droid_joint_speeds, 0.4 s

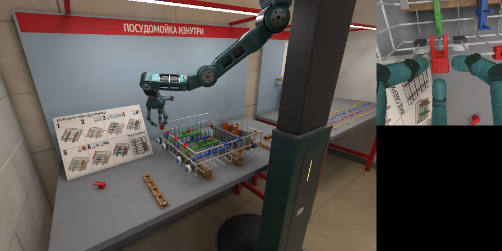R joints -62 46 49 -42 -100 -91, 385 419 190, 0 -7 -100, -83 56 -3, 29, tips 0 -24 152, 23 13 152, -15 9 150. Torso joints 828. Base. Camera -487 729 505, 82 -46 -34, -50 -87 -4

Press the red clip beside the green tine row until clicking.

[0.00, -0.02, 0.19, -0.02, -0.13, -0.12, 0.79, 0.000, 0.000, 0.000, -0.003, -0.002, 0.000, -0.003, 0.001, 0.001, 0.000, 0.000, 0.000, 0.000]
